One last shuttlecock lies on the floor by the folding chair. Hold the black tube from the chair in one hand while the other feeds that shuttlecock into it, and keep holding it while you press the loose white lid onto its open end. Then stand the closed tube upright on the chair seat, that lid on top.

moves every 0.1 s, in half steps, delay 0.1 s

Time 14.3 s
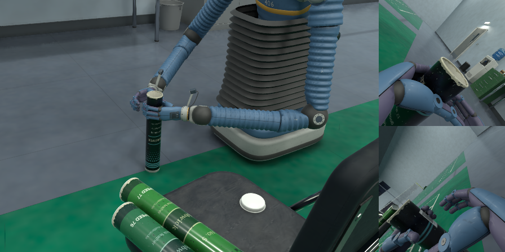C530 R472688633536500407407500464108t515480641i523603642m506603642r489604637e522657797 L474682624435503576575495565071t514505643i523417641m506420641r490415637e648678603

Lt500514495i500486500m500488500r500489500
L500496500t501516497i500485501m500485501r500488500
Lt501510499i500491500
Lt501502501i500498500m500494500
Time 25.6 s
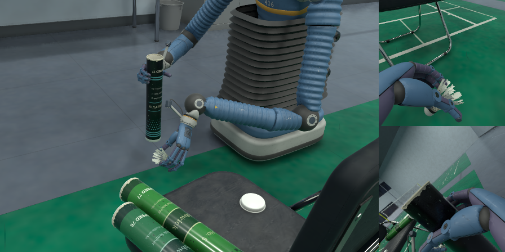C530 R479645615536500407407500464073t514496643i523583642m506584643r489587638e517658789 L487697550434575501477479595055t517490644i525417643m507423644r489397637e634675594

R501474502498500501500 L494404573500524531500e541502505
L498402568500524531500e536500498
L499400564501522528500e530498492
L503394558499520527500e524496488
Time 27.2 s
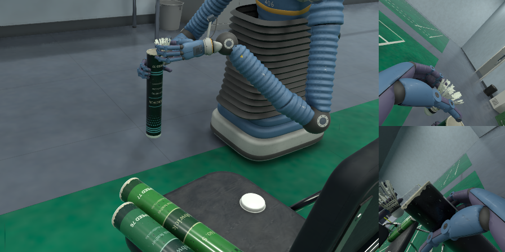C530 R479641615536499407407499464073t515496643i523583642m506584643r489587638e515657789 L485607603415512551550492586055t517490644i525417643m507423644r489397637e641671582

L461468578500516521500e452510528
L465484564500512516500
L474492543501508510500
L490496522
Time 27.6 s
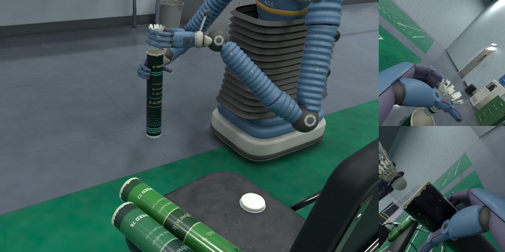C530 R479641615536499407407499464073t515496643i523583642m506584643r489587638e515657789 L478600618419501559559499581055t517490644i525417643m507423644r489397637e631673587

hold
hold
hold
L500506500
L500516500
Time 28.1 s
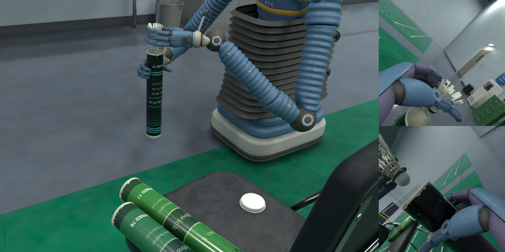C530 R479641615536499407407499464073t515496643i523583642m506584643r489587638e515657789 L477600620420500560560500580055t517490644i525417643m507423644r489397637e630673589

L500530500501502502500
L503540500
L503546500e532504510
L501546502e529504509
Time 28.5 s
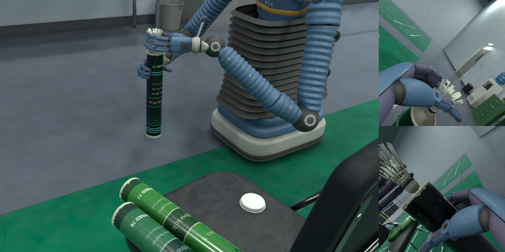C530 R479641615536499407407499464073t515496643i523583642m506584643r489587638e515657789 L476607620421500561561500579055t517490644i525417643m507423644r489397637e634674591

L500536500e521504509
L500522500e512504505
L503508500
L503500500
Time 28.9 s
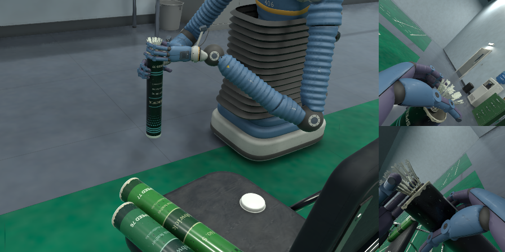C530 R479641615536499407407499464073t515496643i523583642m506584643r489587638e515657789 L476615620421500561561500579055t517490644i525417643m507423644r489397637e639675592

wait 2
Li500504499m500502499
Lt500499500i500501500m500501500
Lt500501500i500499500m500499500
Lr500499500
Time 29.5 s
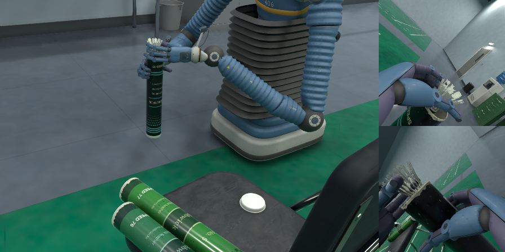C530 R479641615536499407407499464073t515496643i523583642m506584643r489587638e515657789 L476615620421500561561500579056t517491644i525416643m507422644r489397637e639675593

Lt500501500i500499500m500499500r500498500
Lt500501500m500499500r500498500
Lt500503500i500497500m500497500r500496500
Lt500509499i499494500m500494499r500494500
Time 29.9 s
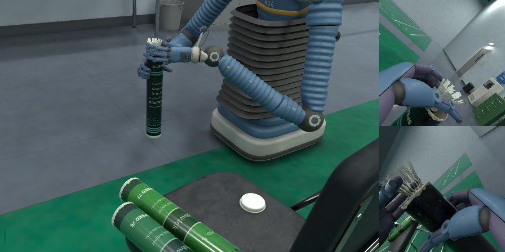C530 R479641615536499407407499464073t515496643i523583642m506584643r489587638e515657789 L476615620421500561561500579060t517493644i525415643m507420644r489395637e639675593

Lt499511498i499492500m500492499r500494500
Lt499512497i499491499m499491498r500496500
Lt499511500i499490499m499491499
Lt499510500i499490499m499490499
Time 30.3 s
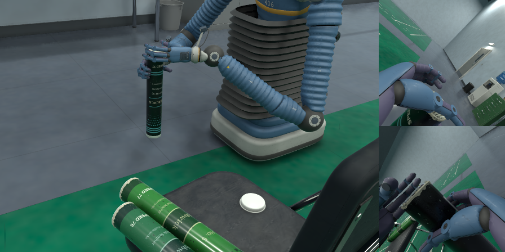C530 R479641615536499407407499464073t515496643i523583642m506584643r489587638e515657789 L476615620421500561561500579083t516505642i524405642m506410642r489389638e639675593

Lt499509500i500492500m500492500
Lt499509497i500497500
Lt500504498
Li500502500
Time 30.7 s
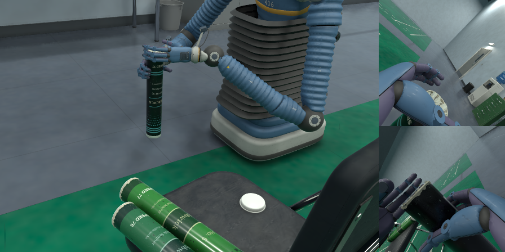C530 R479641615536499407407499464073t515496643i523583642m506584643r489587638e515657789 L476615620421500561561500579103t515517642i523396642m506401642r489388638e639675593

Li500502500
Li500503500
Li500503500
Li500503500
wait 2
Rt500519503i499486498m499493499r501496500 L500478500494502500500
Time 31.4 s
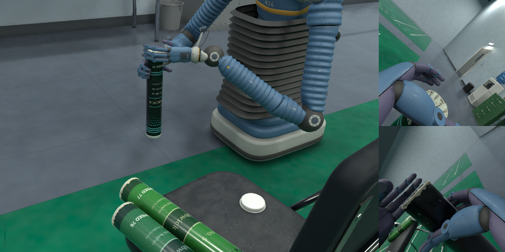C530 R479641615536499407407499464073t515496643i523583642m506584643r489587638e515657789 L476615620421500561561500579100t515516642i523401642m506401642r489388638e639675593

Rt500521503i499485498 L500456500487504498500
Rt500522503i499484498m500492498 L497438497478506495500
Ri499483498r500495500 L493430495469510492500e444440379
L486440493460514490500e436414352
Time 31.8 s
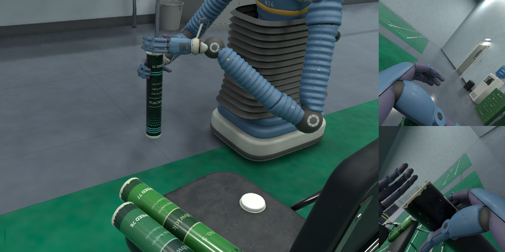C530 R479641615536499407407499464071t515498643i523584642m505584643r490587638e515657789 L476607620423509563563508577100t515516641i523401642m506401642r489388638e634671583

L480460489451516489500
L475476487447518487500
L474480488446518486500r500501500
L472482489444518484500r500502500
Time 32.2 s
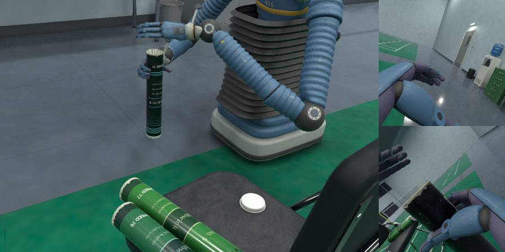C530 R479641615536499407407499464071t515498643i523584643m506584643r490587638e515657789 L471601618432539563573527563100t515516641i523401642m506401642r489388638e621652554

L474484491443518486500r500503500e438378409
L474486491444518487500e438382424
L475486495446518486500r500502500
L476496500449518486500r500503500
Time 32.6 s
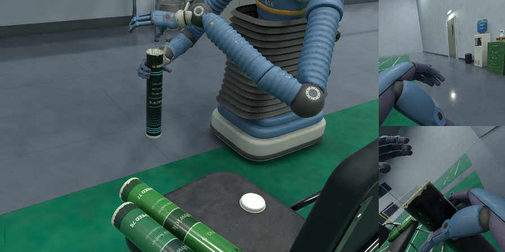C530 R480641615536499407407499464071t515498643i523584643m506584643r490587638e515657789 L466600615445568548583539539100t515516641i523401642m506401642r489391637e607627534

L478500505450516488500r500503500
L482512513454514489500r500503500
L486518520458514488500r500503500
L487524522460514490500e449456502
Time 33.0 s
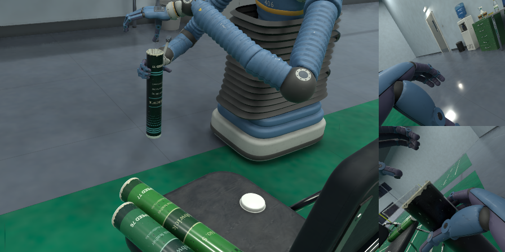C530 R480641615536499407407499464071t515498643i523584643m506584643r490587638e515657789 L462604616457586526590541514100t515516641i523401642m506401642r489395637e595611528

L487524522461514491500r500503500
L490526519467510492500
L492528515475508492500r500503500
L492530509486504496500
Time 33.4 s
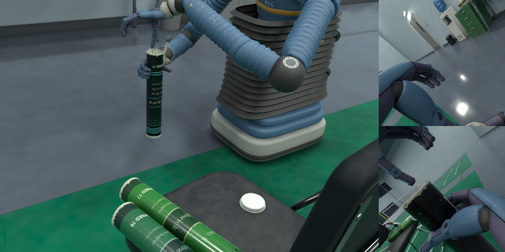C530 R479641615536499407407499464071t515498643i523584643m506584643r490587638e515657789 L459611619465593505593535496100t515516641i523401642m506401642r490398637e584602529

L494530502494502500500
L497528500
L497526500e505512503
L497524500
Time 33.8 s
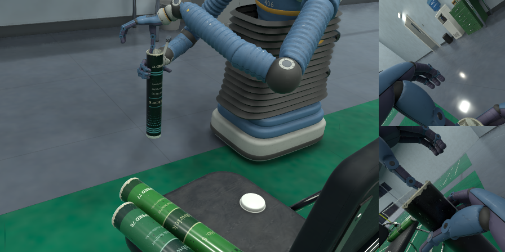C530 R479641615536499407407499464071t515498643i523584643m506584643r490587638e515657789 L458617619466594502594534493100t515516641i523401642m506401642r490400637e583604531

Rt501520503m500492499 L498520501500500500500
L501514502
L503508500
L511502498
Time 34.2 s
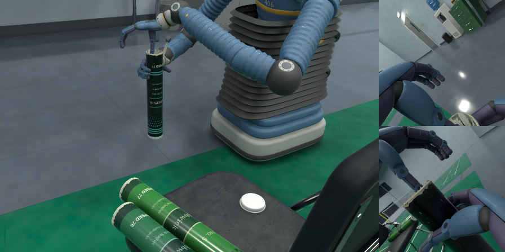C530 R479641615536499407407499464071t515498643i523584643m506584643r490587638e515657789 L458622619466594502594534493101t515517641i523401642m506401642r490400637e583606531

L521500497
L529500497
L531502497
L530504498
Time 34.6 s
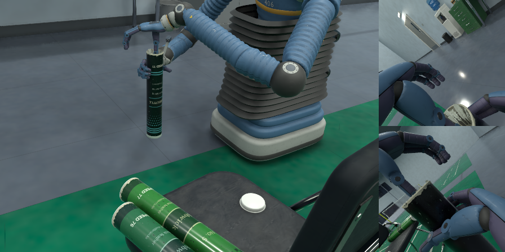C530 R480641615536499407407499464071t515498643i523584643m506584643r490587638e515657789 L462623619466594502594534493100t515516641i523401642m506401642r490400637e587607530

L523508499
L514512498
L507514499
L503510500t500503499
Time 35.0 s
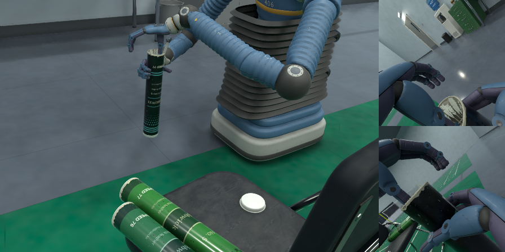C530 R480641615536499407407499464071t513498643i523583643m506584643r490587638e516657789 L466625619466594502594534493098t515514642i523401642m506401642r490400637e591609529

hold
L497490503t500504499e494492500
L494474502
L496454501t500504499
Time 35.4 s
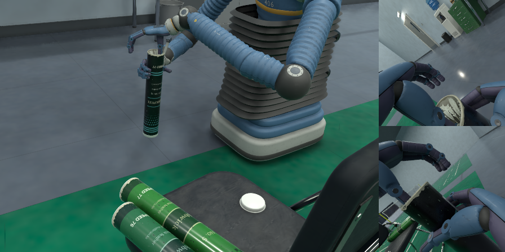C530 R480641615536499407407499464070t514498643i523583643m506583643r490586638e516657789 L465625619466594502594534493100t515516641i523401642m506401642r490400637e591609529

L501444502t500501499
L508438501t500499500
L517438498e492470488
L529444497e503472485
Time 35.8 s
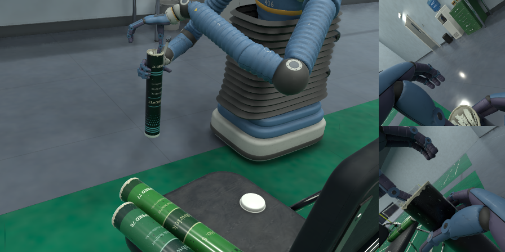C530 R479641615536499407407499464070t515498643i523583643m506583643r490586638e516657789 L466614619466594502594534493101t515517641i523401642m506401642r490400637e588604528

L536454498e511480485
L533468498
L524480498
L514490498
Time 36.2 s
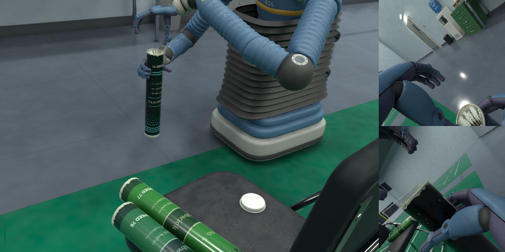C530 R479641615536499407407499464070t515498643i523583643m506583643r490586638e515657789 L473606618466594502594534493100t515517641i523401642m506401642r490400637e589599525

hold
L501496502
hold
L500498500
L493500501501500504500
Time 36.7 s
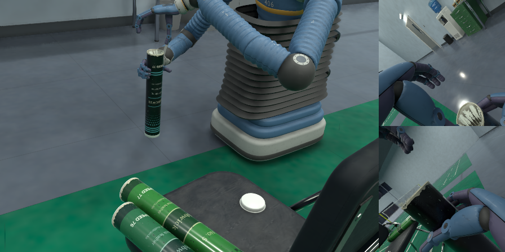C530 R479641615536499407407499464070t515498643i523583643m506583643r490586638e515657789 L474605618466594502594534493100t515517641i523401642m506401642r490400637e590598525

L484500503501502510500
L471504503503504516500
L460508503504506523500
L460514503504506523500
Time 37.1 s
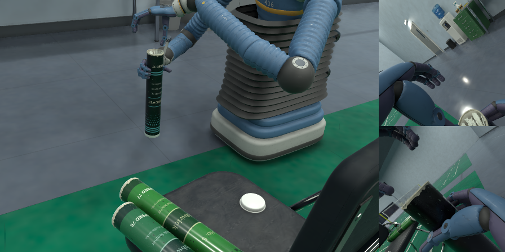C530 R479641615536499407407499464070t515498643i523583643m506583643r490586638e515657789 L468606619458591504590542492100t515517641i523401642m506401642r490400637e590601526

L466520503504504520500
L474524504503502513500e508532512
L481530503
Rt502520503i499484498 L487528503
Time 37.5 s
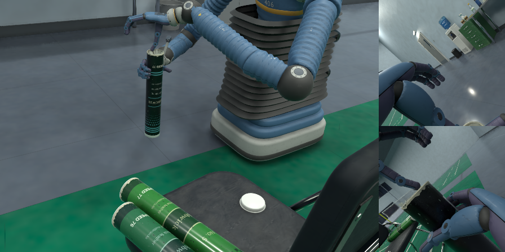C530 R480641615536499407407499464070t515498643i523583643m506583643r490586638e515657789 L460612619448585507585552490100t515517641i523401642m506401642r490400637e592609529

L494526505
L498520501
L500518500
L500516500t500499500
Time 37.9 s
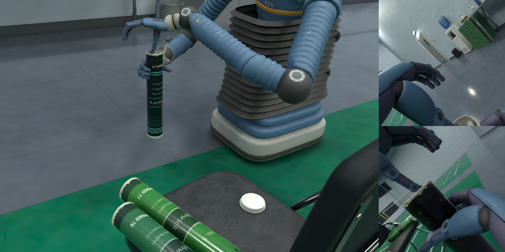C530 R479641615536499407407499464070t516499644i523584643m506583643r489586639e515657789 L459617620448585507585552490101t515517641i523401642m506401642r490400637e593613530

L500514503
L500514500
L500512500
L500508500
